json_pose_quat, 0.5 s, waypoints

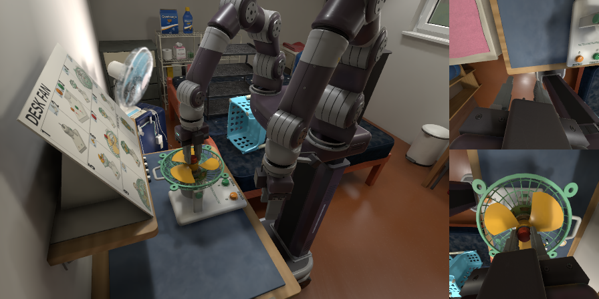R 429 12 242, 0 0 -100, 98 22 0, 27. L 319 311 283, -1 0 -100, -31 -95 1, 45. Base. Camera 605 650 754, -34 -74 -58, -93 37 6
{"right": {"position": [0.429, 0.012, 0.242], "rotation": [0.001, 0.624, 0.782, -0.002], "gripper": 0.027}, "left": {"position": [0.319, 0.311, 0.283], "rotation": [0.002, 0.988, -0.157, -0.004], "gripper": 0.045}, "base": [0.000, 0.000, 0.000]}

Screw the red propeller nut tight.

{"right": {"position": [0.429, 0.013, 0.242], "rotation": [0.001, 0.941, 0.338, -0.003], "gripper": 0.021}}
